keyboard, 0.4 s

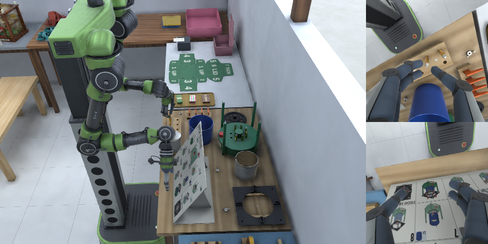R -112 1188 979, 0 100 0, 6 0 100, 87, tips 0 -53 146, 12 52 147, -12 52 147. L -127 1209 1493, 0 100 0, 54 0 84, 16, tips 0 17 145, 12 -16 147, -12 -16 147. Base. Camera 1327, -2 65 76, 100 4 0

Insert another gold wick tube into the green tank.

L> d4 f16 w4 x5 thumb 0 -4 0 index 0 6 0 middle 0 4 0
